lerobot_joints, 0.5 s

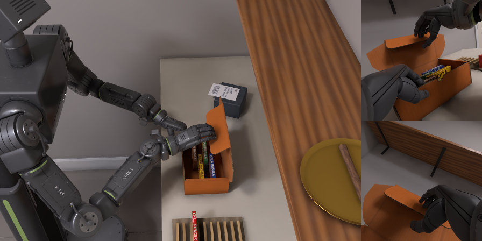R joints 24 19 -52 100 -52 -33 91, 576 24 189, 74 41 -53, 57 3 82, 41, tips 13 11 104, 18 67 105, 3 62 105, -11 65 102, -23 70 92. L joints 2 27 -27 109 22 -31 33, 494 80 69, 28 -53 -80, -92 8 -37, 0, tips 13 -32 104, 18 -46 106, 3 -43 105, -11 -39 102, -23 -40 92. Torso joints 801. Base. Camera 499 -944 1230, -1 71 -71, 100 0 -1
{"right_j1.pos": 23.8, "right_j2.pos": 18.6, "right_j3.pos": -51.7, "right_j4.pos": 100.1, "right_j5.pos": -52.3, "right_j6.pos": -33.2, "right_j7.pos": 90.7, "right_grip.pos": 51, "right_thumb_x.pos": 12.8, "right_thumb_y.pos": 11.0, "right_thumb_z.pos": 104.0, "right_index_x.pos": 17.6, "right_index_y.pos": 67.5, "right_index_z.pos": 105.3, "right_middle_x.pos": 2.8, "right_middle_y.pos": 61.8, "right_middle_z.pos": 104.6, "right_ring_x.pos": -10.9, "right_ring_y.pos": 65.3, "right_ring_z.pos": 102.0, "right_little_x.pos": -22.6, "right_little_y.pos": 69.7, "right_little_z.pos": 92.0, "left_j1.pos": 1.6, "left_j2.pos": 26.8, "left_j3.pos": -27.2, "left_j4.pos": 108.8, "left_j5.pos": 22.2, "left_j6.pos": -31.3, "left_j7.pos": 33.4, "left_grip.pos": 0, "left_thumb_x.pos": 13.1, "left_thumb_y.pos": -31.9, "left_thumb_z.pos": 104.3, "left_index_x.pos": 17.7, "left_index_y.pos": -46.0, "left_index_z.pos": 106.0, "left_middle_x.pos": 3.1, "left_middle_y.pos": -42.7, "left_middle_z.pos": 104.7, "left_ring_x.pos": -10.9, "left_ring_y.pos": -38.5, "left_ring_z.pos": 102.4, "left_little_x.pos": -23.2, "left_little_y.pos": -40.3, "left_little_z.pos": 91.8, "t1.pos": 801.0, "forward.pos": 0.0, "left.pos": 0.0, "turn_left.pos": 0.0}

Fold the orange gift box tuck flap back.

{"right_j1.pos": 27.2, "right_j2.pos": 25.2, "right_j3.pos": -55.1, "right_j4.pos": 118.7, "right_j5.pos": -28.9, "right_j6.pos": -55.8, "right_j7.pos": 74.5, "right_grip.pos": 54, "right_thumb_x.pos": 12.7, "right_thumb_y.pos": 10.5, "right_thumb_z.pos": 104.2, "right_index_x.pos": 17.5, "right_index_y.pos": 66.9, "right_index_z.pos": 105.3, "right_middle_x.pos": 3.3, "right_middle_y.pos": 66.9, "right_middle_z.pos": 104.7, "right_ring_x.pos": -10.3, "right_ring_y.pos": 64.8, "right_ring_z.pos": 102.2, "right_little_x.pos": -22.7, "right_little_y.pos": 70.1, "right_little_z.pos": 92.1, "left_j1.pos": 2.2, "left_j2.pos": 27.5, "left_j3.pos": -25.9, "left_j4.pos": 113.2, "left_j5.pos": 22.4, "left_j6.pos": -36.0, "left_j7.pos": 34.7, "left_grip.pos": 22, "left_thumb_x.pos": 13.0, "left_thumb_y.pos": -21.6, "left_thumb_z.pos": 104.0, "left_index_x.pos": 17.6, "left_index_y.pos": -56.7, "left_index_z.pos": 105.1, "left_middle_x.pos": 3.1, "left_middle_y.pos": -54.4, "left_middle_z.pos": 104.5, "left_ring_x.pos": -11.8, "left_ring_y.pos": -53.3, "left_ring_z.pos": 102.8, "left_little_x.pos": -23.1, "left_little_y.pos": -54.5, "left_little_z.pos": 91.7, "t1.pos": 801.1, "forward.pos": 0.2, "left.pos": -0.1, "turn_left.pos": 0.0}
